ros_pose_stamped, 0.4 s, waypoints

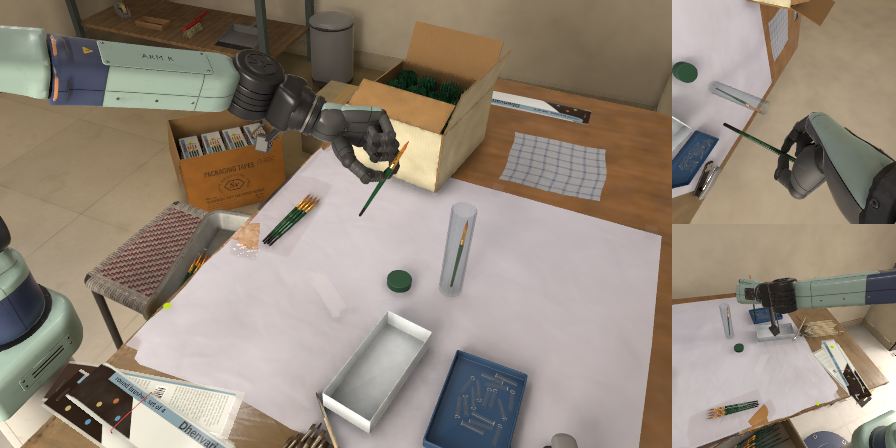R 326 -595 291, -37 -80 -47, 93 -37 -10, 0, tips 17 36 106, 19 54 108, 7 45 63, -10 43 55, -22 42 51. Camera -300 -812 781, 68 33 -66, 43 -90 -1
pose: {position: {x: 0.3262, y: -0.5946, z: 0.2914}, orientation: {x: 0.693, y: 0.503, z: -0.449, w: 0.254}}
gripper: {position: 0.0000}
thumb: {thumb_x: 0.0172, thumb_y: 0.0363, thumb_z: 0.1061}
index: {index_x: 0.0188, index_y: 0.0537, index_z: 0.1081}
middle: {middle_x: 0.0066, middle_y: 0.0449, middle_z: 0.0629}
ring: {ring_x: -0.0101, ring_y: 0.0433, ring_z: 0.0555}
little: {little_x: -0.0220, little_y: 0.0421, little_z: 0.0510}

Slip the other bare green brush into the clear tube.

pose: {position: {x: 0.3877, y: -0.6669, z: 0.3242}, orientation: {x: 0.644, y: 0.403, z: -0.566, w: 0.320}}
gripper: {position: 0.0001}
thumb: {thumb_x: 0.0175, thumb_y: 0.0410, thumb_z: 0.1042}
index: {index_x: 0.0198, index_y: 0.0490, index_z: 0.1057}
middle: {middle_x: 0.0066, middle_y: 0.0446, middle_z: 0.0635}
ring: {ring_x: -0.0102, ring_y: 0.0436, ring_z: 0.0553}
little: {little_x: -0.0214, little_y: 0.0412, little_z: 0.0516}
